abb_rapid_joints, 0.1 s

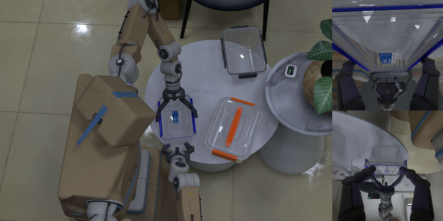R joints 76 3 -101 104 -35 -21 -16, 243 144 113, -10 70 -71, -99 -14 0, 55, tips 0 -36 146, 0 36 146. L joints 105 87 -144 131 -26 -2 -53, 227 279 81, 10 -58 -81, 98 17 0, 126, tips 0 82 141, 0 -81 142. Torso joints 225. Camera 368 -532 1945, -9 41 -91, 99 8 -6
T_ROB_R: MoveAbsJ [76.2,2.6,-101.4,104.0,-34.7,-21.0,-16.3], vmax, fine, tool0;
T_ROB_R: g_MoveTo 55.3;
T_ROB_R: Set_thumb [0.0,-36.0,145.7];
T_ROB_R: Set_index [0.0,35.9,146.2];
T_ROB_L: MoveAbsJ [105.3,86.9,-144.0,131.4,-25.8,-1.8,-53.4], vmax, fine, tool0;
T_ROB_L: g_MoveTo 126.1;
T_ROB_L: Set_thumb [0.0,81.8,141.0];
T_ROB_L: Set_index [0.0,-80.6,141.6];
Set_torso [225.3];

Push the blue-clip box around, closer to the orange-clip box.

T_ROB_R: MoveAbsJ [76.4,2.6,-101.2,104.2,-34.9,-21.0,-16.0], vmax, fine, tool0;
T_ROB_R: g_MoveTo 55.8;
T_ROB_R: Set_thumb [0.0,-36.2,145.8];
T_ROB_R: Set_index [0.0,36.0,146.1];
T_ROB_L: MoveAbsJ [100.7,83.2,-140.4,132.8,-24.2,-4.2,-51.7], vmax, fine, tool0;
T_ROB_L: Set_thumb [0.0,57.6,148.7];
T_ROB_L: Set_index [0.0,-45.5,150.7];
Set_torso [224.2];
